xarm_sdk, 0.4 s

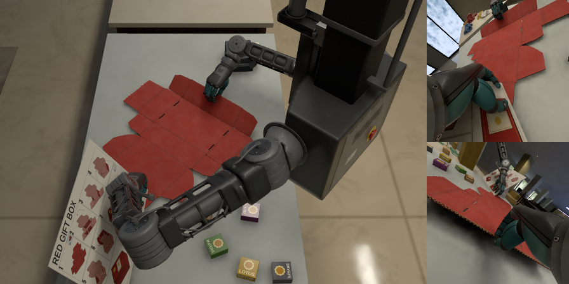R 537 -161 52, 0 29 -96, -2 96 29, 1, tips 14 39 123, 18 54 119, 5 55 117, -9 52 113. L 441 331 40, 0 1 -100, -58 82 1, 47, tips 22 -24 123, 21 -75 125, 2 -97 125, -11 -96 120. Base. Camera -321 872 1416, 41 -49 -77, -76 -65 1
right.set_servo_cartesian([536.7, -160.9, 52.3, 163.3, 0.2, -179.0])
right.set_gripper_position(6)
right.move_thumb(14.1, 39.0, 122.9)
right.move_index(17.7, 54.0, 119.5)
right.move_middle(5.1, 55.3, 117.2)
right.move_ring(-8.7, 52.5, 113.5)
left.set_servo_cartesian([440.6, 330.9, 39.6, 179.4, 0.2, -144.9])
left.set_gripper_position(413)
left.move_thumb(21.8, -24.4, 123.1)
left.move_index(21.5, -75.3, 124.7)
left.move_middle(2.4, -96.8, 125.1)
left.move_ring(-10.5, -96.4, 120.3)
base.move(0.0, 0.0, 0.0)

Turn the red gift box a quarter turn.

right.set_servo_cartesian([540.5, -188.9, 48.6, 159.7, -0.2, -180.5])
right.set_gripper_position(0)
right.move_thumb(19.4, 64.3, 111.3)
right.move_index(20.3, 37.3, 110.4)
right.move_middle(5.2, 40.6, 108.2)
right.move_ring(-10.8, 39.8, 105.7)
left.set_servo_cartesian([439.1, 340.8, 36.5, 179.9, -0.1, -143.3])
left.set_gripper_position(379)
left.move_thumb(15.5, -20.8, 124.0)
left.move_index(20.5, -74.9, 124.9)
left.move_middle(3.8, -82.1, 125.2)
left.move_ring(-12.9, -91.0, 121.2)
